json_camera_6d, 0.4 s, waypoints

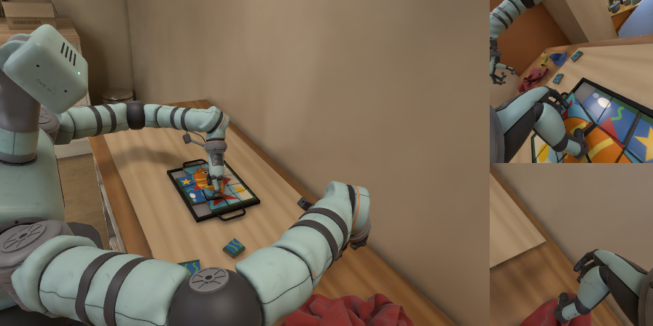R 215 187 677, -10 83 55, 81 -25 53, 29, tips 13 11 91, 13 68 91, 5 37 62. L -97 83 940, -17 85 50, -35 -53 77, 28, tips 13 -12 91, 13 -68 91, 6 -38 53. Base. Camera 627, 10 -84 -54
{"right": {"position": [0.215, 0.187, 0.677], "rotation": [-0.578, -0.493, 0.651, 0.811, -0.253, 0.528], "gripper": 0.029, "thumb": [0.013, 0.011, 0.091], "index": [0.013, 0.068, 0.091], "middle": [0.005, 0.037, 0.062]}, "left": {"position": [-0.097, 0.083, 0.940], "rotation": [-0.922, 0.045, -0.384, -0.348, -0.531, 0.773], "gripper": 0.028, "thumb": [0.013, -0.012, 0.091], "index": [0.013, -0.068, 0.091], "middle": [0.006, -0.038, 0.053]}, "base": [0.000, 0.000, 0.000]}

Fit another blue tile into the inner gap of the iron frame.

{"right": {"position": [0.215, 0.188, 0.678], "rotation": [-0.578, -0.493, 0.651, 0.811, -0.253, 0.528], "gripper": 0.030, "thumb": [0.013, 0.010, 0.091], "index": [0.013, 0.069, 0.091], "middle": [0.005, 0.037, 0.062]}, "left": {"position": [-0.097, 0.089, 0.945], "rotation": [-0.919, 0.029, -0.393, -0.348, -0.529, 0.774], "gripper": 0.012, "thumb": [0.013, -0.019, 0.090], "index": [0.014, -0.061, 0.090], "middle": [0.006, -0.038, 0.053]}, "base": [0.000, 0.000, 0.000]}
